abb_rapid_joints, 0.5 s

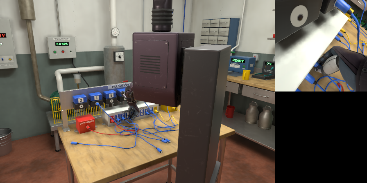R joints 67 56 -119 69 -110 46 -29, 450 -435 867, 32 26 -91, -36 -85 -37, 7, tips 14 26 105, 18 46 107, 6 45 107, -11 39 102, -23 40 92. Torso joints 835. Base. Camera -217 608 1414, 48 -83 -28, -86 -50 0
MoveAbsJ [67.4,56.3,-119.0,69.4,-110.3,46.1,-28.7], vmax, fine, tool0;
g_MoveTo 7.3;
Set_thumb [14.3,25.8,105.0];
Set_index [17.6,46.2,106.6];
Set_middle [6.3,45.1,106.8];
Set_ring [-10.7,39.0,102.2];
Set_little [-23.1,39.6,91.6];
Set_torso [835.1];
Set_base [0.0,0.0,0.0];

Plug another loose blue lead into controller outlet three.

g_MoveTo 31.0;
Set_thumb [12.5,17.8,104.6];
Set_index [18.4,64.5,106.0];
Set_middle [3.6,62.3,105.0];
Set_ring [-10.7,58.8,101.9];
Set_little [-23.9,60.0,91.8];
